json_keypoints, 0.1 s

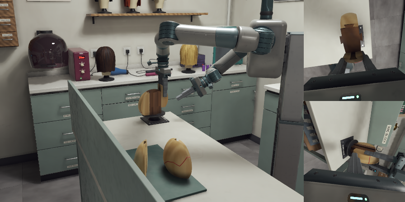R 518 34 141, 77 39 -50, 45 23 87, 0. L 612 55 165, 0 0 -100, 66 -75 0, 52. Base. Camera 94 1742 635, 32 -91 -28, -94 -33 -1
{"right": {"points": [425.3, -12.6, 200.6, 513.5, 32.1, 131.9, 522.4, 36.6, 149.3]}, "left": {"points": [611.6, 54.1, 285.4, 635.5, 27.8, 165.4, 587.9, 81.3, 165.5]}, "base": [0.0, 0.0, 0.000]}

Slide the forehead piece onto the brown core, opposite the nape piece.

{"right": {"points": [425.3, -12.6, 200.6, 513.5, 32.0, 131.9, 522.4, 36.6, 149.2]}, "left": {"points": [611.2, 54.1, 261.4, 631.7, 31.7, 141.4, 591.3, 77.1, 141.4]}, "base": [0.0, 0.1, 0.000]}
